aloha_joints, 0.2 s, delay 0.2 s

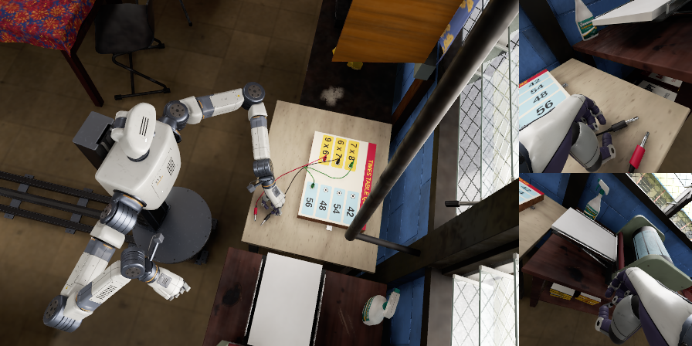R joints 133 94 -90 139 -88 97 -131, 350 -351 292, 0 0 -100, 99 -10 0, 6, tips 17 32 107, 18 63 108, 6 43 74, -10 40 66, -21 39 60. L joints 72 50 -89 112 54 -46 62, 532 93 27, -10 -32 -94, -96 29 1, 7, tips 17 -31 106, 18 -63 108, 6 -43 74, -10 -41 66, -22 -39 60. Torso joints 624. Base. Camera 644 -440 1682, -12 38 -92, 93 36 3
[1.255, 0.866, -1.548, 1.951, 0.944, -0.805, 1.088, 0.07, 0.017, -0.031, 0.106, 0.018, -0.063, 0.108, 0.006, -0.043, 0.074, -0.010, -0.041, 0.066, -0.022, -0.039, 0.060, 2.320, 1.640, -1.570, 2.417, -1.538, 1.691, -2.284, 0.07, 0.017, 0.032, 0.107, 0.018, 0.063, 0.108, 0.006, 0.043, 0.074, -0.010, 0.040, 0.066, -0.021, 0.039, 0.060, 0.624, 0.000, 0.000, 0.000]

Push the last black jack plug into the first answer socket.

[1.230, 0.853, -1.549, 1.927, 0.928, -0.771, 1.084, 0.07, 0.017, -0.031, 0.106, 0.017, -0.063, 0.108, 0.006, -0.044, 0.074, -0.010, -0.041, 0.066, -0.021, -0.039, 0.060, 2.320, 1.640, -1.570, 2.417, -1.538, 1.691, -2.284, 0.07, 0.017, 0.032, 0.106, 0.018, 0.063, 0.108, 0.006, 0.043, 0.074, -0.010, 0.040, 0.066, -0.021, 0.039, 0.060, 0.624, 0.000, 0.000, 0.000]
